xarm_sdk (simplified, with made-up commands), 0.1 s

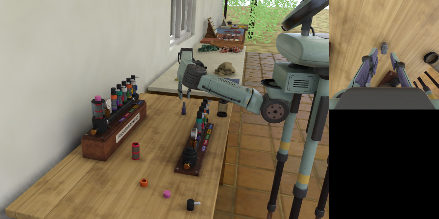R 620 -425 918, 0 0 -100, -94 -33 0, 34. Base. Camera 559 1189 1459, 10 -93 -36, -99 -12 2
arm.set_servo_cartesian([619.6, -424.7, 917.6, -179.9, -0.1, -70.6])
arm.set_gripper_position(241)
base.move(0.0, 0.0, 0.0)

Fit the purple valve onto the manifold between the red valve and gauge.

arm.set_servo_cartesian([619.8, -423.7, 888.6, -179.9, -0.1, -73.1])
base.move(0.0, 0.2, 0.0)
